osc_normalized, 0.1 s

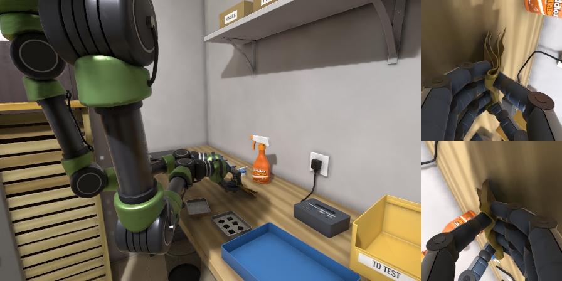R 609 -63 862, 71 -26 -65, -52 43 -74, 0, tips 0 -8 146, 12 7 146, -12 6 148. L 638 -21 862, 51 -56 -66, 54 -39 75, 0, tips 0 5 146, 12 -9 146, -12 -7 148. Camera -73 -571 1237, 70 67 -22, 69 -73 -2

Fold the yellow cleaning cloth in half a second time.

[-0.024, 0.014, -0.026, 0.019, 0.007, 0.001, 1.00, 0.000, 0.000, 0.000, 0.000, 0.000, 0.000, 0.000, 0.000, 0.000, -0.021, 0.018, -0.025, 0.014, 0.026, 0.000, 1.00, 0.000, 0.000, 0.000, 0.000, 0.000, 0.000, 0.000, 0.000, 0.000]
